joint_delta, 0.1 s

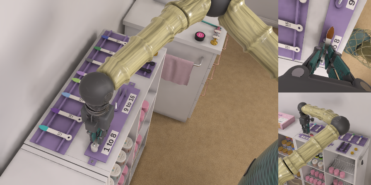R joints 107 9 81 100 106 82 -20, 615 207 49, 0 0 -100, -95 -32 0, 13. Torso joints 558. Camera 289 515 862, 33 -51 -79, -77 -63 9

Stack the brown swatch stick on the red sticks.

R500500500500500500500511
